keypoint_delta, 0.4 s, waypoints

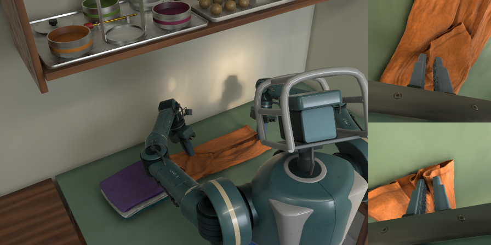R 271 1043 1300, -7 92 -39, 49 -31 -82, 13. L -20 1035 1209, 34 94 -10, 64 -31 -71, 13. Base. Camera 1075, -2 59 80, 100 4 0

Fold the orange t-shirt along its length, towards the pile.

R491499516500501501500501501 L488499513500500500500500500 B500500500
